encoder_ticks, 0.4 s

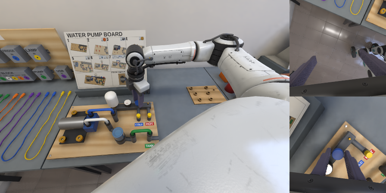R joints 84 48 -89 108 -95 87 150, 437 -206 69, 0 0 -100, -100 0 0, 41. L joints 141 85 -112 112 -74 115 -150, 330 430 270, 0 0 -100, 0 -100 0, 128. Torso joints 392. Base. Head -34 49. Camera 135 -44 508, 54 -37 -76, -56 -83 0
3003,2591,1030,3278,966,3043,3758,41,3655,3012,770,3321,1203,3353,339,128,392,0,0,2048,1660,2606

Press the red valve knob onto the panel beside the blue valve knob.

3035,2706,1047,3328,1002,3071,3691,51,3653,3015,768,3325,1200,3350,339,128,395,0,0,2048,1661,2606
